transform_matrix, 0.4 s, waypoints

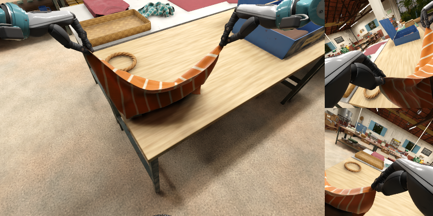R 591 -180 271, 14 41 -90, 86 40 31, 0, tips 11 49 122, 22 46 124, 3 51 127. L 554 205 271, 15 -39 -91, -88 36 -31, 0, tips 14 -43 124, 21 -48 125, 4 -45 125. Base. Head 0 52. Camera 158 0 516, 61 0 -79, 0 -100 0
right matrix: -0.490 0.861 0.135 0.591 0.820 0.403 0.406 -0.180 0.295 0.310 -0.904 0.271; gripper: 0.000; thumb: 0.011 0.049 0.122; index: 0.022 0.046 0.124; middle: 0.003 0.051 0.127
left matrix: -0.450 -0.880 0.151 0.554 -0.844 0.363 -0.395 0.205 0.292 -0.305 -0.906 0.271; gripper: 0.000; thumb: 0.014 -0.043 0.124; index: 0.021 -0.048 0.125; middle: 0.004 -0.045 0.125
base: 0.000 0.000 0.000
head: 0.000 0.909

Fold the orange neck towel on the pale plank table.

right matrix: -0.477 0.867 0.143 0.577 0.828 0.389 0.404 -0.197 0.295 0.311 -0.904 0.287; thumb: 0.021 0.083 0.101; index: 0.017 0.021 0.109; middle: 0.005 0.033 0.116
left matrix: -0.449 -0.881 0.151 0.559 -0.844 0.363 -0.395 0.208 0.293 -0.305 -0.906 0.287; thumb: 0.021 -0.080 0.100; index: 0.018 -0.021 0.109; middle: 0.006 -0.032 0.116
